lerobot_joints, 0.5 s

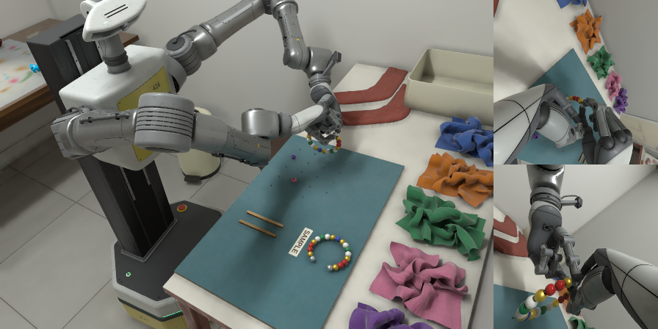R joints 112 35 -119 112 -9 -53 123, 651 132 125, 63 26 -73, 48 60 64, 0, tips 18 39 122, 19 63 123, 7 47 74, -11 44 66. L joints 92 82 -94 125 117 -17 115, 604 138 138, 1 -100 -7, -58 -6 81, 1, tips 17 -39 134, 18 -63 135, 7 -49 68, -11 -47 60. Torso joints 513. Camera 888 -717 786, -41 64 -65, 89 45 -11
{"right_j1.pos": 111.8, "right_j2.pos": 35.0, "right_j3.pos": -119.4, "right_j4.pos": 111.7, "right_j5.pos": -8.8, "right_j6.pos": -53.2, "right_j7.pos": 123.3, "right_grip.pos": 0, "right_thumb_x.pos": 17.8, "right_thumb_y.pos": 38.8, "right_thumb_z.pos": 121.9, "right_index_x.pos": 18.8, "right_index_y.pos": 63.0, "right_index_z.pos": 123.1, "right_middle_x.pos": 7.3, "right_middle_y.pos": 47.0, "right_middle_z.pos": 74.1, "right_ring_x.pos": -10.6, "right_ring_y.pos": 43.6, "right_ring_z.pos": 66.1, "left_j1.pos": 91.9, "left_j2.pos": 82.5, "left_j3.pos": -93.8, "left_j4.pos": 125.3, "left_j5.pos": 116.7, "left_j6.pos": -16.9, "left_j7.pos": 114.8, "left_grip.pos": 1, "left_thumb_x.pos": 16.6, "left_thumb_y.pos": -38.8, "left_thumb_z.pos": 134.1, "left_index_x.pos": 18.3, "left_index_y.pos": -63.1, "left_index_z.pos": 135.5, "left_middle_x.pos": 7.1, "left_middle_y.pos": -49.1, "left_middle_z.pos": 67.6, "left_ring_x.pos": -11.1, "left_ring_y.pos": -46.9, "left_ring_z.pos": 60.4, "t1.pos": 513.0}

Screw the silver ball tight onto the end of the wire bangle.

{"right_j1.pos": 110.0, "right_j2.pos": 32.7, "right_j3.pos": -117.2, "right_j4.pos": 114.0, "right_j5.pos": -1.9, "right_j6.pos": -64.8, "right_j7.pos": 127.3, "right_grip.pos": 0, "right_thumb_x.pos": 17.5, "right_thumb_y.pos": 45.2, "right_thumb_z.pos": 119.8, "right_index_x.pos": 19.8, "right_index_y.pos": 55.9, "right_index_z.pos": 120.1, "right_middle_x.pos": 7.3, "right_middle_y.pos": 47.0, "right_middle_z.pos": 68.8, "right_ring_x.pos": -10.6, "right_ring_y.pos": 44.9, "right_ring_z.pos": 60.7, "left_j1.pos": 91.9, "left_j2.pos": 82.5, "left_j3.pos": -93.8, "left_j4.pos": 125.3, "left_j5.pos": 116.7, "left_j6.pos": -16.9, "left_j7.pos": 114.8, "left_grip.pos": 0, "left_thumb_x.pos": 24.6, "left_thumb_y.pos": -54.6, "left_thumb_z.pos": 129.0, "left_index_x.pos": 20.0, "left_index_y.pos": -46.2, "left_index_z.pos": 128.4, "left_middle_x.pos": 7.0, "left_middle_y.pos": -49.2, "left_middle_z.pos": 67.5, "left_ring_x.pos": -11.1, "left_ring_y.pos": -47.0, "left_ring_z.pos": 60.4, "t1.pos": 512.9}
